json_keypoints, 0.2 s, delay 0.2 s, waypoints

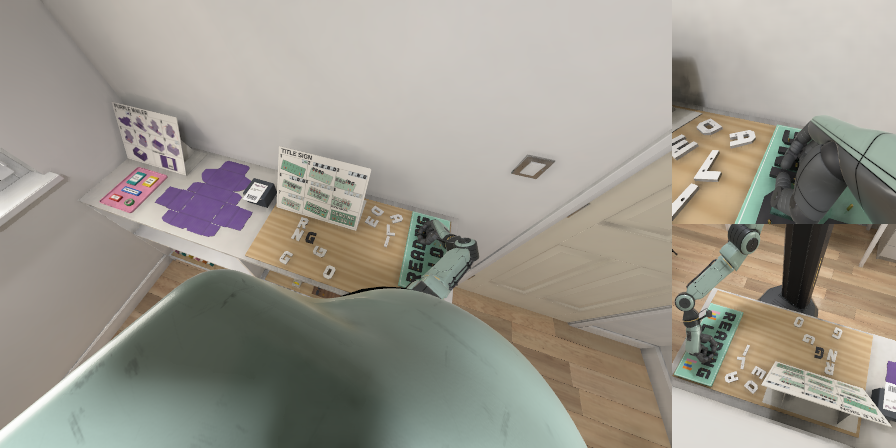R 704 76 38, -15 47 -87, 96 29 -1, 1, tips 22 41 129, 24 68 131, 8 54 76, -13 51 67. Base. Head 41 58. Camera 82 44 937, 40 34 -85, 65 -76 0
{"arm": {"points": [722.2, 19.6, 142.7, 694.5, 73.3, 38.6, 714.2, 79.3, 38.4], "thumb": [22.4, 41.1, 129.0], "index": [24.4, 67.6, 131.3], "middle": [8.3, 54.1, 75.9], "ring": [-13.4, 51.4, 67.3]}, "base": [0.0, 0.0, 0.000], "head": [0.708, 1.018]}

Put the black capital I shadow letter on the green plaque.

{"arm": {"points": [722.2, 19.5, 139.2, 694.7, 73.2, 35.0, 714.2, 79.0, 34.8], "thumb": [23.5, 51.4, 124.0], "index": [26.5, 58.7, 126.7], "middle": [8.3, 53.4, 76.5], "ring": [-13.4, 50.6, 67.8]}, "base": [0.8, 0.0, 0.000], "head": [0.703, 1.017]}
